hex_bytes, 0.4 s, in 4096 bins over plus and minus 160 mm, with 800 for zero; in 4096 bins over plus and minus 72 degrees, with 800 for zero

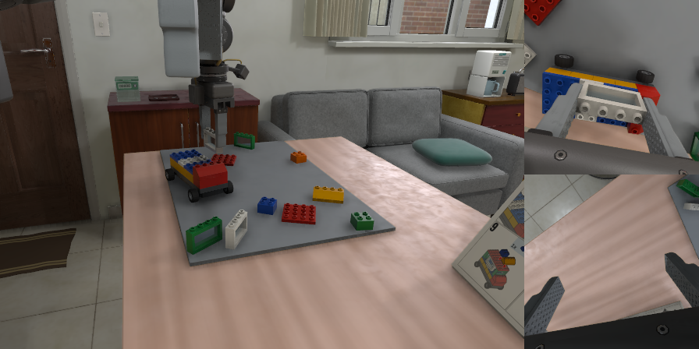R -48 22 303, 0 100 0, 2 0 100, 110. L -100 233 774, 0 100 0, 54 -1 -84, 63. Base. Camera 1184, 1 38 92, 100 -2 0

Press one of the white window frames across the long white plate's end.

8008008008008008000007857178B47F780B7E28A4800800800
